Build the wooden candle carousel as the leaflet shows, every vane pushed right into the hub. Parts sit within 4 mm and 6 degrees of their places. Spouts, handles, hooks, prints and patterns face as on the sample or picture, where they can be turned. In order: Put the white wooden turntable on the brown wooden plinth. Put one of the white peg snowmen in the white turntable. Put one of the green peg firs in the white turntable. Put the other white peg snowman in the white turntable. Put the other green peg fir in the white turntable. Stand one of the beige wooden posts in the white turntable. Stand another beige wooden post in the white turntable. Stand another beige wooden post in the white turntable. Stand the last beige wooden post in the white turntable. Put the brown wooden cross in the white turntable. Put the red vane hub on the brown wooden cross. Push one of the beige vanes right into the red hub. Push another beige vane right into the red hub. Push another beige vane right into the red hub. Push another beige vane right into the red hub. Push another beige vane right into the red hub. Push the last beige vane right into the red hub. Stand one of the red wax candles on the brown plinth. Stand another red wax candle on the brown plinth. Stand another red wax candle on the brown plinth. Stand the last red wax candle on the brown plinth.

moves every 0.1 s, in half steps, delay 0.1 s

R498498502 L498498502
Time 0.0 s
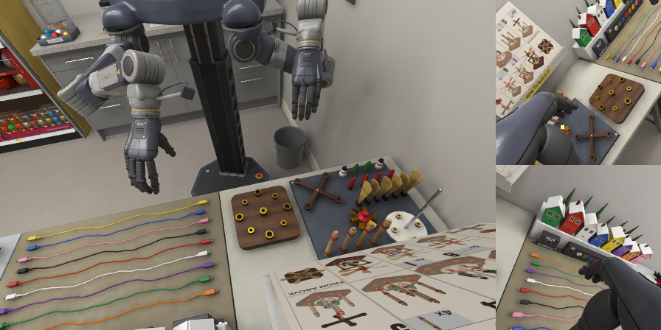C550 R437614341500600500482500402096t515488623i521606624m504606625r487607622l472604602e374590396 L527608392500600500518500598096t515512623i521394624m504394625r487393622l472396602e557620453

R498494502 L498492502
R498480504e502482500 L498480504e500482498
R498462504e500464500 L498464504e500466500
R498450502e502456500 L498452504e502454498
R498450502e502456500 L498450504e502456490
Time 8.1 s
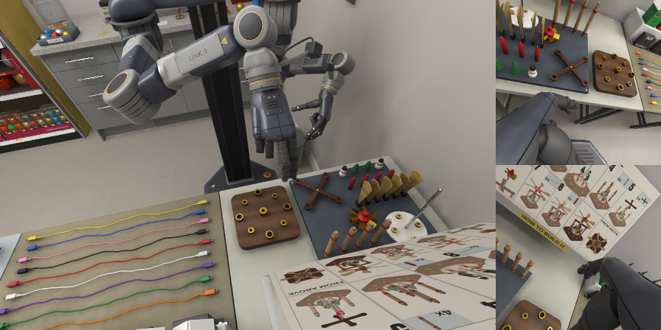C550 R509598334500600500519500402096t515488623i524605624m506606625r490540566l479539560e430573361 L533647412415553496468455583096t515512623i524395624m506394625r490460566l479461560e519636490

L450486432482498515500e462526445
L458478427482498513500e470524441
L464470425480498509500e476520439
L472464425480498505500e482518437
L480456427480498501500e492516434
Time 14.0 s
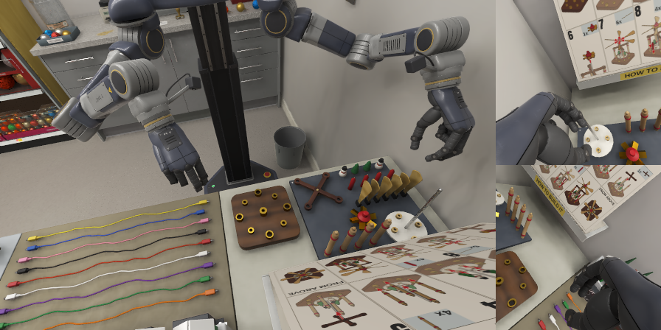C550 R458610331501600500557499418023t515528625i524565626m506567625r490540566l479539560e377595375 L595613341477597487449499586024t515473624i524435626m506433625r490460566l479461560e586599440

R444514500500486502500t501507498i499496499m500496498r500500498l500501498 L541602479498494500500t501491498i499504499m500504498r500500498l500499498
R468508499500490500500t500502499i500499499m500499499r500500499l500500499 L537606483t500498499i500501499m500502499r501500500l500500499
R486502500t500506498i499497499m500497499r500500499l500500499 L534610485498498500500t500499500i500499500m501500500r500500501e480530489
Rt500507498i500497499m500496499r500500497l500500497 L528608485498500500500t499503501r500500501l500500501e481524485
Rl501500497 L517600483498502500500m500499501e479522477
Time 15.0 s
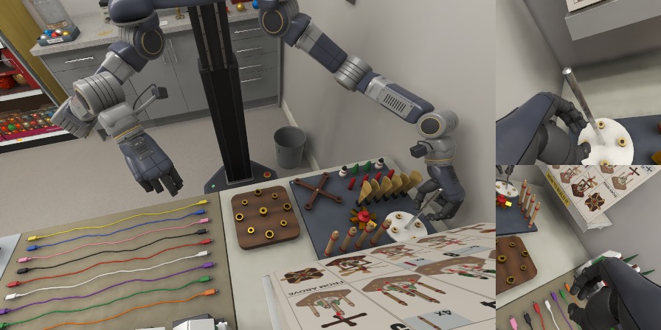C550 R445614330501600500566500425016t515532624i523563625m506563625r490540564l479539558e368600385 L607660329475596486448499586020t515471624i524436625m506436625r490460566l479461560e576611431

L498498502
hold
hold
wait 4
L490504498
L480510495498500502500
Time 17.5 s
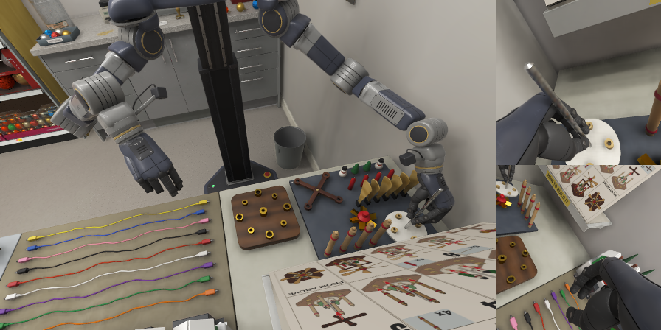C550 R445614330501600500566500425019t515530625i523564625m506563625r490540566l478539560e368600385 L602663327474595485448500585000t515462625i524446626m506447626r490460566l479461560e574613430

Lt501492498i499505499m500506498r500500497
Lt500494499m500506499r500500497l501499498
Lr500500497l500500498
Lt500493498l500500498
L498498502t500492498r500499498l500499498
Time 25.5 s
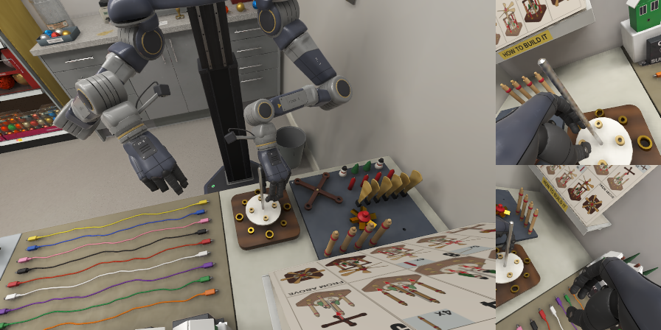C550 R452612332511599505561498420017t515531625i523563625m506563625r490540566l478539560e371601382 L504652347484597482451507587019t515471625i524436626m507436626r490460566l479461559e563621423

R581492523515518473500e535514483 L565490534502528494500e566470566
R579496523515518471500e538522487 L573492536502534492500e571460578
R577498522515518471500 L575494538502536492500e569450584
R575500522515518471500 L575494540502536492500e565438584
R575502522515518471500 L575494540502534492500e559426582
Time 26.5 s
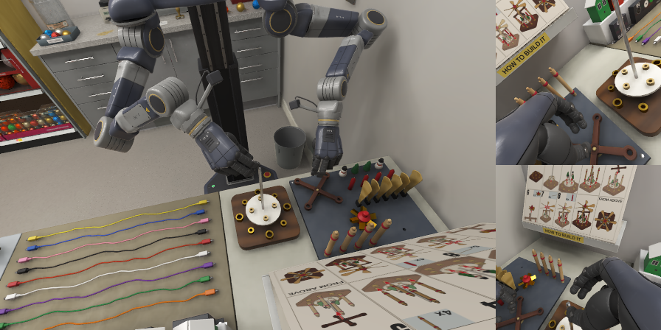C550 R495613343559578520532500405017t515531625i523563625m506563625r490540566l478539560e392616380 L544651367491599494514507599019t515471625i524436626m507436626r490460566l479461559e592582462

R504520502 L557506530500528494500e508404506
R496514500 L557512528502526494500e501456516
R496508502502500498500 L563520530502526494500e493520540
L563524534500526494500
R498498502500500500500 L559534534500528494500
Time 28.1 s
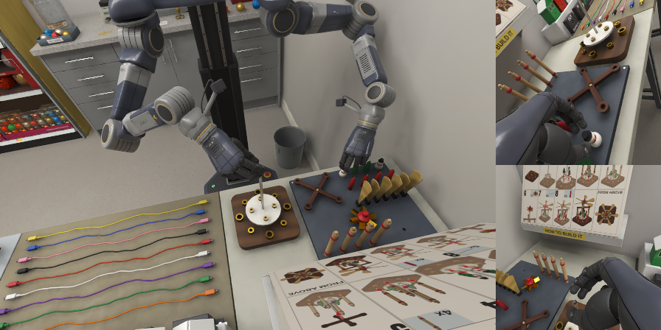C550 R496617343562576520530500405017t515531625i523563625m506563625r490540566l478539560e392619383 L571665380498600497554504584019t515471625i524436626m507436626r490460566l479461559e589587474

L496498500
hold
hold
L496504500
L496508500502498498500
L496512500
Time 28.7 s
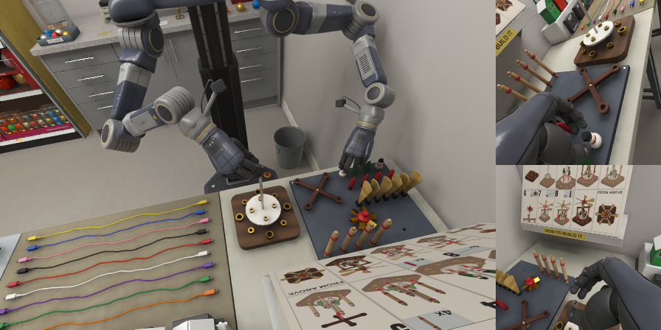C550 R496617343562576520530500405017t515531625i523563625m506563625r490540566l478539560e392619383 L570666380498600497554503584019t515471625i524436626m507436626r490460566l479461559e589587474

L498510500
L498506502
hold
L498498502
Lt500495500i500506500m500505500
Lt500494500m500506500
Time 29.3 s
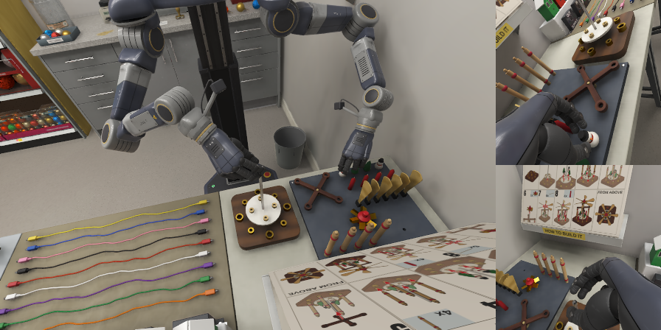C550 R496617343562576520530500405017t515531625i523563625m506563625r490540566l478539560e392619383 L570668380499600498554502584019t515470625i524437626m507436626r490460566l479461559e589588473

Lt500494500i500507500m500506500
Lt500494500i500507500m500506500
Lt500499499i500502499m500506499
Lt500496499i499503499m500502499
Lt500491497i499504498m499502498r500500499l500500499
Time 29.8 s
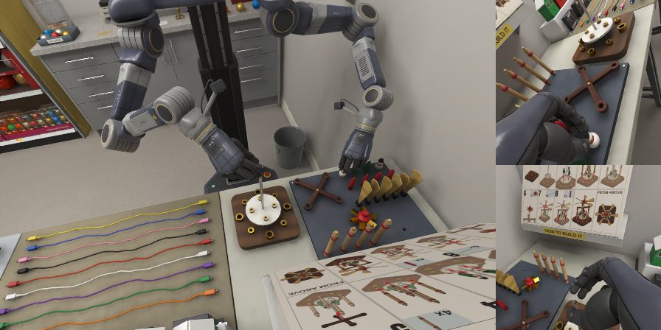C550 R496617343562576520530500405017t515531625i523563625m506563625r490540566l478539560e392619383 L570668380499600498554502584006t515465625i524444627m507444626r490460566l479461559e589588473

Lt501488496i499505498r500500497l500500497
L498500502500498500500i499506498m499504498
L498498502498490500500r500500497
L498498502500480500500m500505498r500500497l501499498
L500500502500466500500l501499498
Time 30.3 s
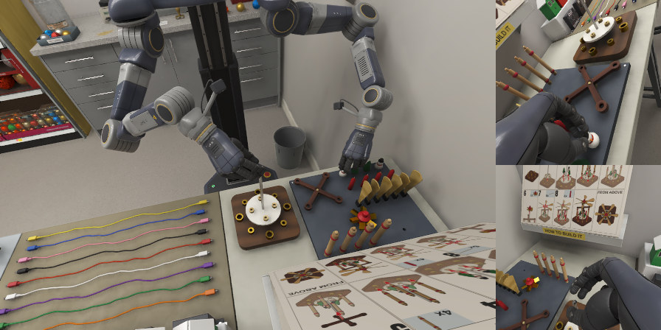C550 R496617343562576520530500405017t515531625i523563625m506563625r490540566l478539560e392619383 L570668380499600497551503586004t515463624i524444626m506443625r490460563l479461557e589588474

L500500500500456500500i498506498r500500497l501499498
L498500502502454502500t502490497m500506497r500500497l500500498
L496500502502458502500t502488496i498507497l500500498e508470492
L496500502500460502500t502487496m500507497r499499497l500500498
L496500502500460502500l500499498
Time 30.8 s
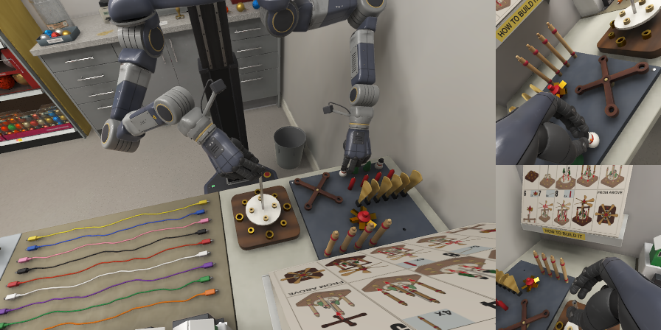C550 R496617343562576520530500405017t515531625i523563625m506563625r490540566l478539560e392619383 L570668380499600498513502599004t515463624i524445625m506444625r491460559l479460553e590580474

L498500502500456500500m500506497
L500500502502446500500r500499499l500499499e451610538
L500498500502444500500
L500498500500456500500
L500498502500474500500t501493498i499504499m500504499
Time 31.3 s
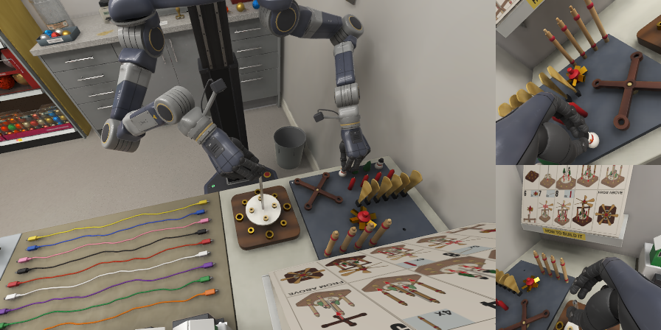C550 R496617343562576520530500405017t515531625i523563625m506563625r490540566l478539560e392619383 L570668380499600497469502595004t515463624i524445625m506443625r490459556l478459551e578605482

Lt500499500i500501500m500501500
L498498502500498500500t500502500i500499500m500499500
Lt500503500i500498500m500497500
Lt500504500i500496500m500496500
Lt500504500i500494500m500495500r500501502l500501501
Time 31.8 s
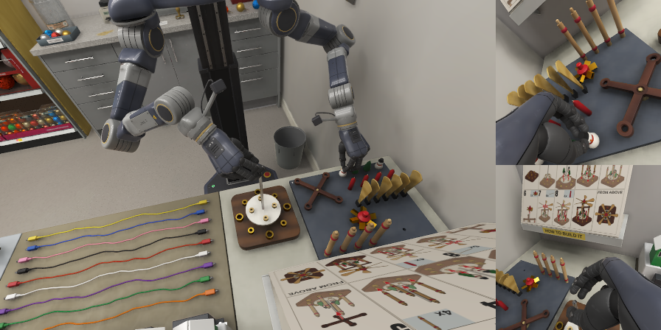C550 R496617343562576520530500405017t515531625i523563625m506563625r490540566l478539560e392619383 L570668380499600497462502592008t514465624i524443626m506442626r490459556l478459551e577607483

Lr500501504l500501504
Lt501501500l500501503
Lr500500506l501501505
Lt501500500l501501504
L500500500504502502500t500506500i500494500m500494500r500500504l501501504
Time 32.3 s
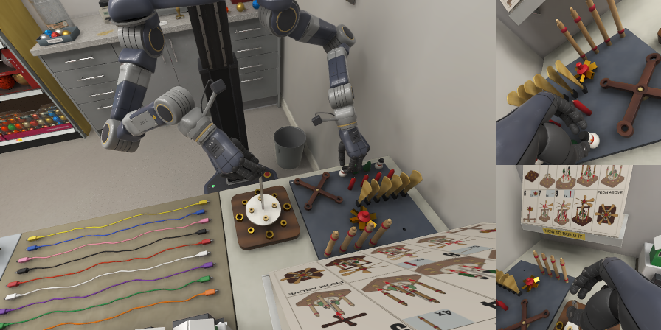C550 R496617343562576520530500405017t515531625i523563625m506563625r490540566l478539560e392619383 L570668380499600497462502592016t515469624i524437626m506437626r490460561l478460555e577607483

L500500500512510504500l500500502
L498498498516516503500r500500502
L498498498512518504500l500500501e535456467
L498498498508518504500
L500498500508518502500
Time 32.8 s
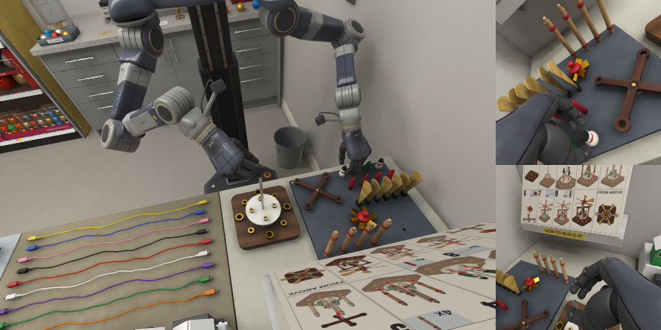C550 R496617343562576520530500405017t515531625i523563625m506563625r490540566l478539560e392619382 L570668380496600508473491596028t515474624i524431626m506431626r490460566l479461559e585597475

L498496500508522502500
L498498500510530502500
L498500500510534500500
L498500500506536498500
L496498502502536498500
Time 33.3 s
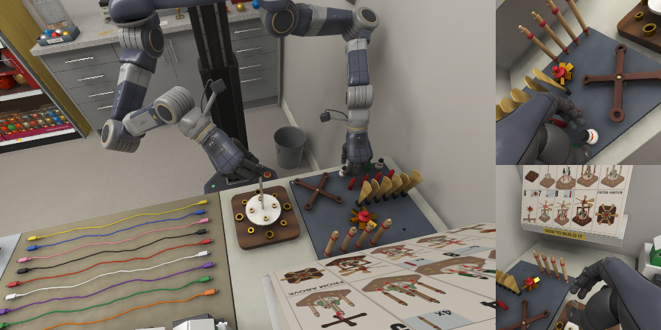C550 R496617343562576520530500405017t515531625i523563625m506563625r490540566l478539560e392619382 L570668380498599517495483598028t515475624i524431626m506431626r490460566l479461560e589590470

L496498502498536500500
L498498504494536500500
L498498504492538500500
L498498502490534502500e496508510
L498498502490526502500
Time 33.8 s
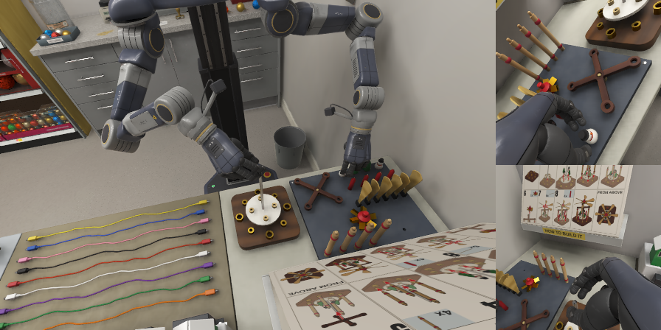C550 R496617343562576520530500405017t515531625i523563625m506563625r490540566l478539560e392619382 L570668380504599514529486595028t515475624i524431626m506431626r490460566l479461560e590587469

L498498504490520502500
L498498504490518504500
L500498502490518504500
L500500504486518506500
L498498504486514506500
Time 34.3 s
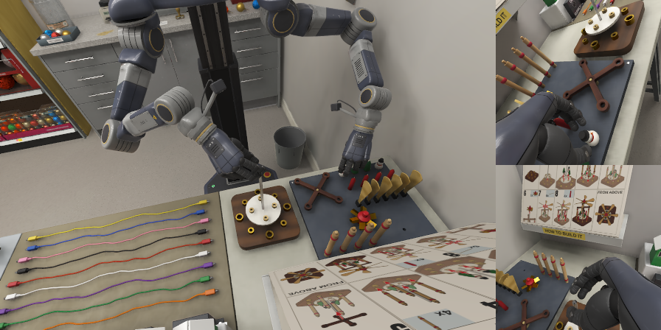C550 R496617343562576520530500405017t515531625i523563625m506563625r490540566l478539560e392619382 L570668380502600503550497587028t515475624i524431626m506431626r490460566l479461560e587594474

L498498504492506504500
hold
hold
hold
hold
hold
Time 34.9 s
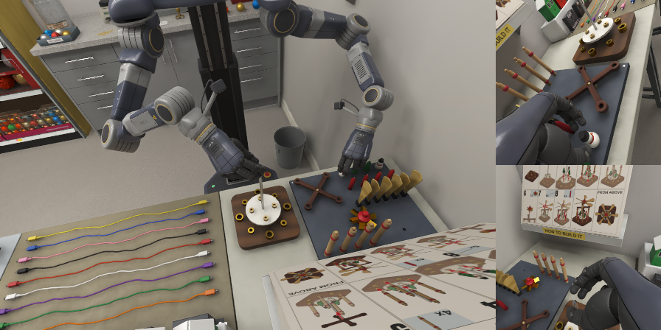C550 R496617343562576520530500405017t515531625i523563625m506563625r490540566l478539560e392619382 L570668380499600497553503585028t515475624i524431626m506431626r490460566l479461560e585596476

L498500504
hold
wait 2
R498510502 L498500500496502498500
R498522502 L498504500494502498500
R500528500498500500500 L498510500490500496500
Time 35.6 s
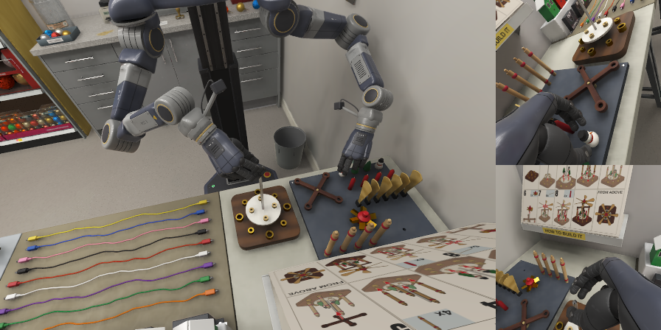C550 R496618343562576520531500405017t515531625i523563625m506563625r490540566l478539560e392619383 L570668380499600496554503584028t515475624i524431626m506431626r490460566l479461560e585597476

R500524500 L498516500488500496500e486518514
R498514502 L496518502492500498500
L498518502496500498500
L498512502
hold
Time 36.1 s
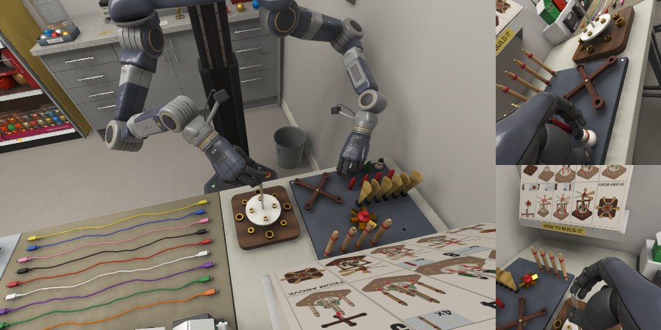C550 R496623343561576519531500405017t515531625i523563625m506563625r490540566l478539560e392622386 L570673380501599489554509584028t515475624i524431626m506431626r490460566l479461560e582601479

hold
Rt500505500i500497500m500496500 Lt500495500i500505500m500505500
Rt500506500m500495500 L498498500i500506500m500506500
Ri500496500m500495500 Lt500495500i500506500m500506500
Rt500505500i500496500m500495500 Lt500496500i500506500m500506500
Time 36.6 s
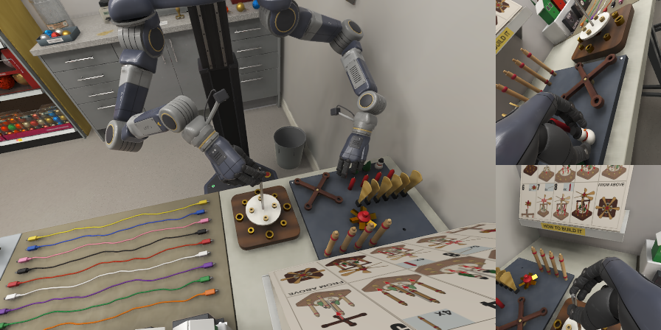C550 R496623343561576519531500405010t515535625i523560625m506560625r490540566l478539560e392622386 L570673380501599489554509584020t515471624i524436626m506436626r490460566l479461560e582602479

Rt500505500i500496500m500495500 Lt500496500i500506500m500506500
Rt500505500i500496500m500495500 Lt500496500i500506500m500506500
Rt500501500m500495500 Lt500501500i500502500m500506500
Rt501505498i500499499m500499499 Lt500501500i499501499m500506500
Rt501511496i499497498m500497497r500501498l501500498 Lt501494499i499505499m500502499
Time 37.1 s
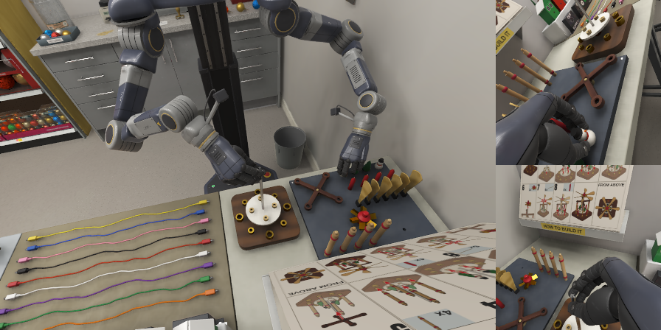C550 R496623343561576519531500405003t515538625i524556625m506554626r490540566l478539560e392622386 L570673379501599489554509584012t514470625i524441626m507444627r490460566l479461560e582602479

Rt502517494i499495498m500495496r500500497 Lt501488497i499507498m499504497r500500498l500500498
Ri499494498m500493496l501500497 Lt501486496i499508498m499505496r500500497l501500497
Rr500500497 Lt501488497
Ri499493498m499491496r500500497l501500497 Lt502489497r500500497l501499497
Rr500500497 Lr500500497
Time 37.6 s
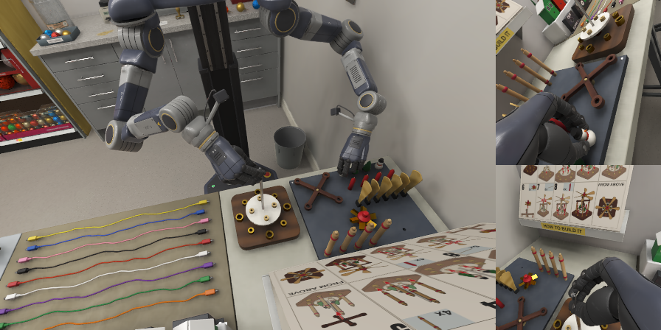C550 R496623343561577519531500405001t515541624i524557625m507556625r490540562l479539556e392622386 L570673379501599489554509584009t514467625i524443626m506444625r490460563l479461557e582602479

Rr500500497l500500498 Lm500504498l500500498
Rr500501497l500500498 Lr500500497l500500498
hold
Rr500501498l500501498 L498498502i498508497r500499497l500499498
R498500500500496500500 L498486502
R498500500500492500500 L496474502500498500500t502487496i498509496l500499498
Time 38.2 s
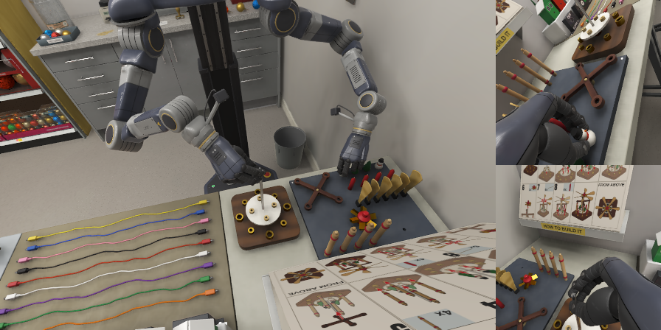C550 R496623343561576520531500405000t515540624i524556625m506556626r491541558l479540553e392622386 L570673380501599489554509584009t514467625i524443626m506444625r491459558l479460553e582602479

R498500500500484500500r499501499l500501499 L490458498500492500500i498509497r499499498
R498500500500476500500 L480448493500482500500e518458501
R498500498500470500500 L459446483500474498500t502487496r499499499l500499499e526444489
R498500498500470500500r500502499l500501499 L435446474500470500500i497510496m500505498r500498499e515476481
R498500498502468500500 L423454468500468502500t502486495e499524476
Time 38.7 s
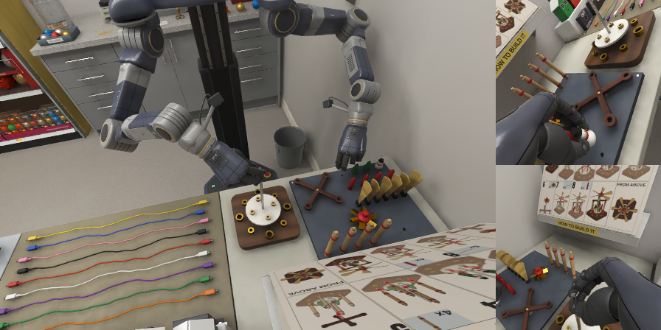C550 R496623343556577531549500413000t515540624i524556625m506556626r490542556l478541551e391619383 L564661377504599490542508591008t514467624i525443626m506444625r490458556l478458551e585593479

R498498498502468500500 L423464466500464500500e485562468
R500498500500468500500 L425474466500462498500
R500498500498470500500 L429482466498460500500
R500498500500476500500 L431490468498460500500
R498498500500484498500 L431494468500460498500
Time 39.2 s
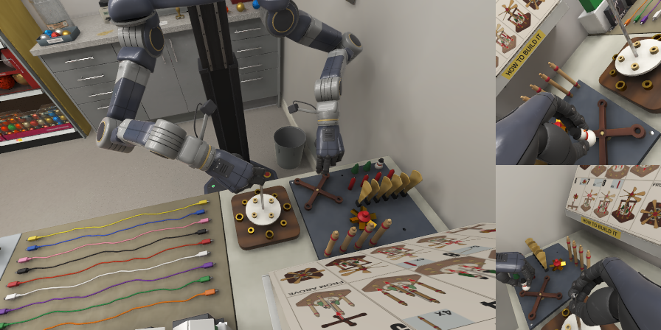C550 R496623343544577546572500431000t514540624i524556625m506556626r490543556l478542551e393614378 L544654368506599491509509599008t514467624i524443626m506445625r490457556l478458551e580609470

R498498502500492498500 L429498468500462498500
L429500468498462498500e443562404
L429500470498460498500e439548400
Rt504513495i498494497 L429502470500460498500e435536400
L427500470500462498500i498511496m500504499e433522398
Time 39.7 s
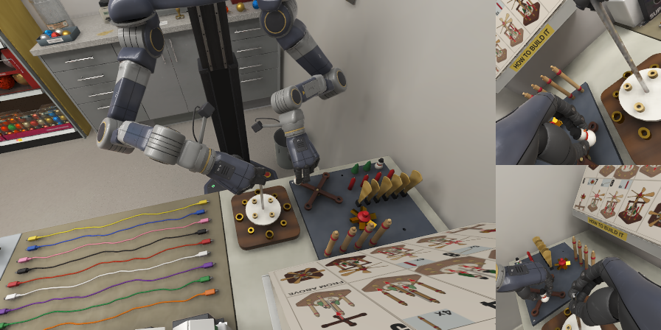C550 R496623343542576549576500435000t515540624i524556625m506556626r490543556l478542551e395613377 L523654358510599494469509595008t514467624i524443626m506445625r490457556l478458551e561630441

L425498468500464498500e435508394
L427498468500466500500e435496398
L431502472498468500500e437488410
L447510480498474500500
L472518491498484500500
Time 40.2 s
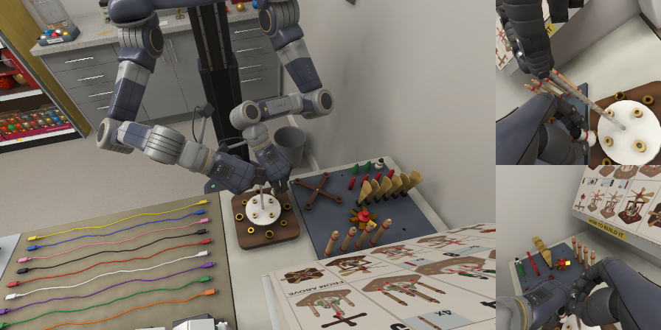C550 R496623343542576549576500435001t515540624i524556625m506556626r490543556l478542551e395613377 L507654350512599497443509582008t514466624i525443626m506444626r490457556l478458551e547630420

L490518500t504486496i497512496m500505498
L498510504
L500502502500500500500
hold
hold
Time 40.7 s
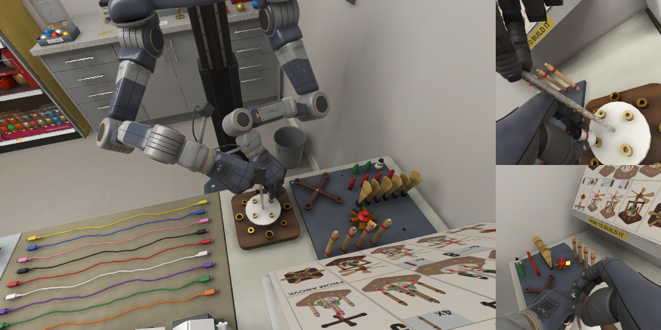C550 R496623343542576549576499435001t515540624i524556625m506556626r490543556l478542551e394613377 L504657350512599498439510578008t514467624i525444626m506445626r490457556l478458551e543630417

L498500502498498498500
L498500504498496494500
L498502504498494492500
L496502504496494490500
L498504502
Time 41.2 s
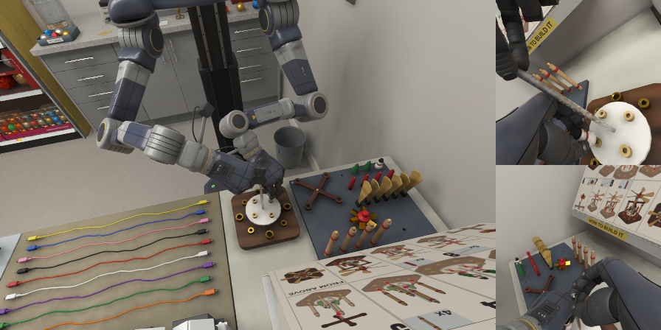C550 R496623343542576549576499435001t515540624i524556625m506556626r490543556l478542551e394613377 L504658350518598496436515576008t514467624i525444626m506445626r490457556l478458551e541629415

L500506502
Ri499494498m499490495 L500506502
L500506504
L500506504t504485496i496511495m500503498
hold
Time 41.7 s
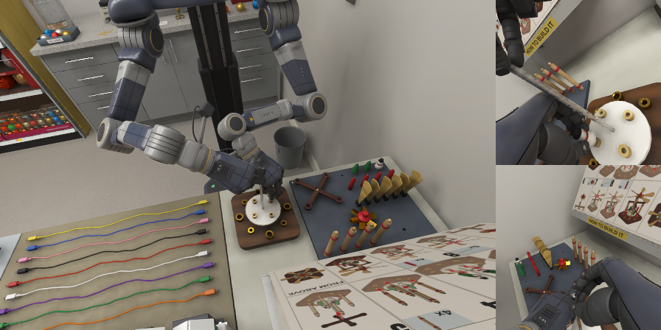C550 R496623343542576549576499435001t515540624i524556625m506556626r490543556l478542551e395613377 L504659350519598495436516575008t514467624i525444626m506445626r490457556l478458551e541630416

hold
hold
L498506502t505480493i498514494m500506497
L498510502502500498500t505479492i497515494m500507497
L498514502t505478492i497515494
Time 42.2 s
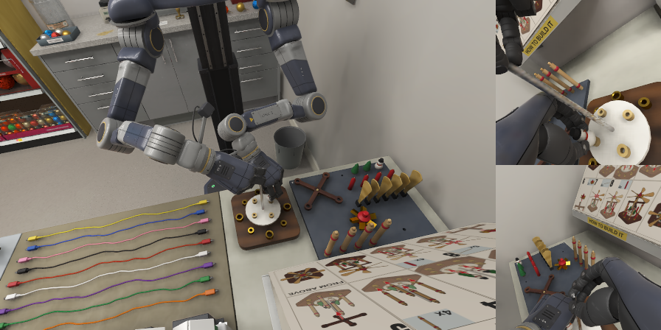C550 R496623343543576549576499435001t515540624i524556625m506556626r490543556l478542551e395613377 L504660350520598496436516575008t514467624i524443625m507444626r490457556l478458551e541630415

L498518502
L498520502504500500500
L498518502
L498518502
L498518502502500500500t503479492i498512495m499510494
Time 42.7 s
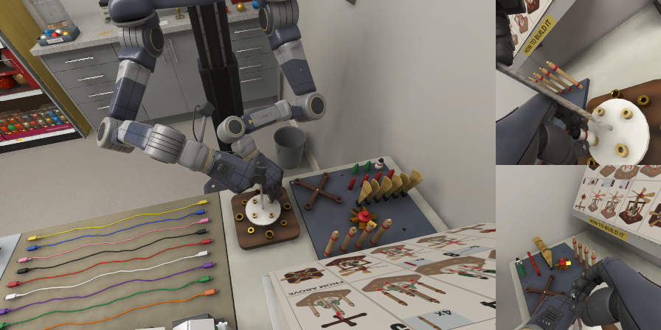C550 R496623343543576549576499435001t515540624i524556625m506556626r490543556l478542551e395613377 L504661350520598496436516575008t514466624i524443626m507444626r490457556l478458551e540630415

hold
hold
L498516502502504502500
L498514504502510502500
L498512504502516500500
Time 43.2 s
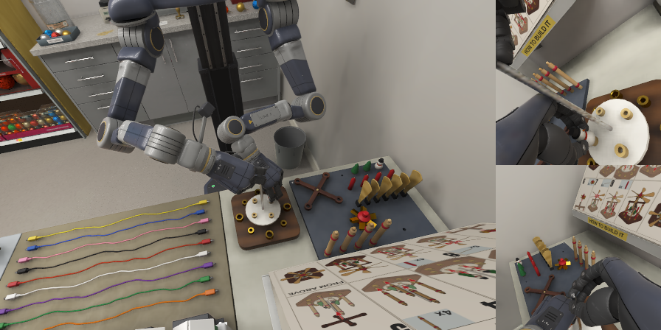C550 R496623343543576549576499435001t515540624i524556625m506556626r490543556l478542551e395613377 L504661350520598496438516577008t513466624i525443625m507443625r490457556l478458551e541630416

L498510504504520500500
L498510504502516502500
L496508504502512502500
Le508496502
L496508502502504500500
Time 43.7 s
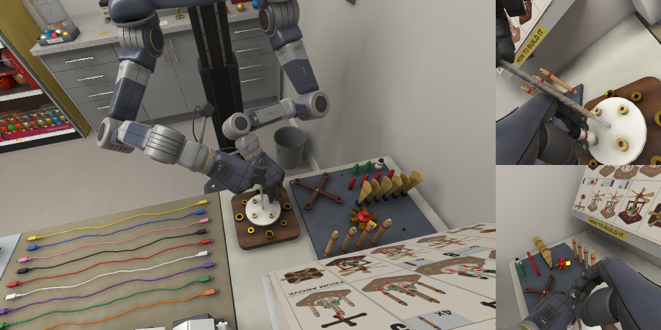C550 R496623343542576549576499435001t515540624i524556625m506556626r490543556l478542551e395613377 L504661350520598494447516584008t514466624i525443625m507443625r490457556l478458551e544630418

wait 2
L498506504t502484495i498509497m499508497
L498502504t501495499i499503499m500503499
Lt500501500i500499500m500499500
L498502502t500502500i500498500m500498500
Lt500503500i500497500m500496500
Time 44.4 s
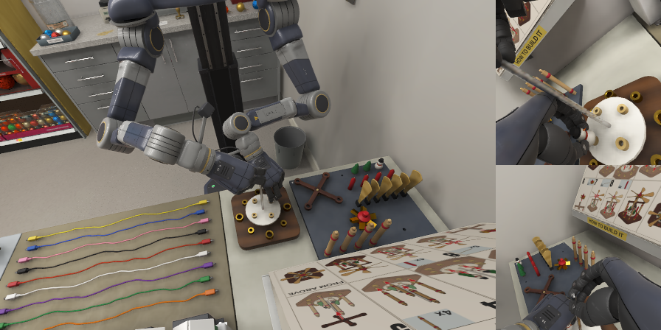C550 R496623343543576549576499435001t515540624i524556625m506556626r490543556l478542551e394613377 L504661350520598494448515584010t514467624i525441626m507442625r490457556l478458551e544630418

Rt502510497i499495499m500492496 L500498502t500500499i500501500m500500499
Rt501503499i500499500m500497499 L500488502t500504500i500496500m500495500
Rt500499500i500501500m500501500 L500478502t501508500i500491499m500492500r500501502l500501501
Rt500498500i500502500m500503500 L504468504500498502500t501507500i499492499r500502506l501502505
Rt500497500i500503500m500504500 L514464508t501503501i499495500r500502504l500502504
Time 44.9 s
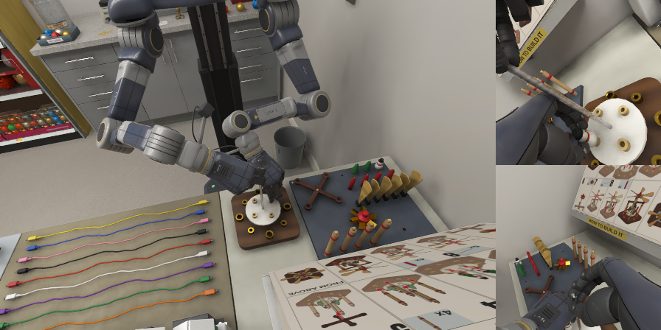C550 R496623343543576549576500435002t515539625i524557625m506556626r490543556l478542551e394613377 L504659350519598495448515584020t514471624i525436626m507437625r490457556l478458551e544629417

R500498502500504500500t500496500i500504500m500505500 L539474517500496502500r500502507l501502506
R500500504500510500500t500493500i500506500m500505500r500498504l500498504 L565488528500496504500e540510549
R498500506500520502500i500505500l500499503 L585500535500496504500r500500504l501501504e548514572
R498500506500528502500r500498507l501498506 L595504539500496504500r500500502e545514589
R498500506500532500500i500499500r500500504e483510517 L595502541500494504500l500500501e539510593
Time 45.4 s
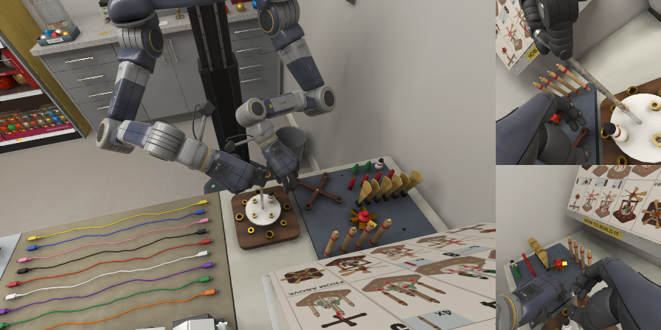C550 R495622343547577544568500427017t514532624i524564625m506563626r490541559l478541554e392615379 L520654356516599495445513582028t515474625i524431626m507432625r490460565l479461559e554632432

R498500506500534500500r500500504l500500503 L595498541500494504500r500500501e535502591
R498500506500536500500i500499500r500500502l500500502 L597498539500494504500e533496589
R498500506500536500500r500500502l500500502 L599498539500494504500e529492585
R498498506500536500500r500500502 L599498541500494504500e527486583
R498498506500536500500 L599498541500492506500e523482579
